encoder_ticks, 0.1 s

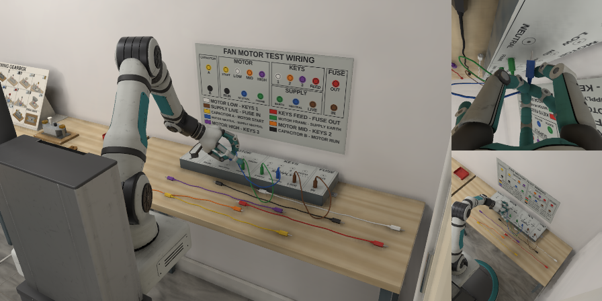R joints -23 37 104 -75 54 107, 669 48 105, 49 -64 -59, 67 -16 73, 0, tips 0 -4 133, 28 -8 147, 6 5 133, -5 5 134, -110 -36 130. Torso joints 604. Base. Camera -489 -626 814, 75 47 -46, 50 -86 -5
1784,2473,3235,1192,2662,3261,0,0,-4,133,28,-8,147,6,5,133,-5,5,134,-110,-36,130,604,0,0,2048

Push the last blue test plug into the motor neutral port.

1784,2472,3235,1192,2662,3260,6,0,11,117,29,-9,147,-6,-8,117,6,-9,119,-112,-36,129,604,0,0,2048
